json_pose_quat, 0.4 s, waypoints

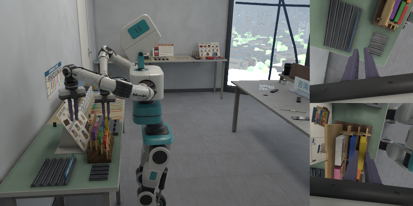R 308 52 195, 0 0 -100, -100 1 0, 15. L 451 370 322, 1 -1 -100, -91 -42 -1, 14. Base. Camera 157 1817 864, -9 -95 -31, -100 10 0
{"right": {"position": [0.308, 0.052, 0.195], "rotation": [0.003, 0.703, -0.711, 0.000], "gripper": 0.015}, "left": {"position": [0.451, 0.370, 0.322], "rotation": [0.000, 0.842, -0.540, 0.007], "gripper": 0.014}, "base": [0.000, 0.000, 0.000]}

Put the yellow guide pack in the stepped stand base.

{"right": {"position": [0.309, 0.052, 0.185], "rotation": [0.003, 0.700, -0.715, 0.000], "gripper": 0.000}}
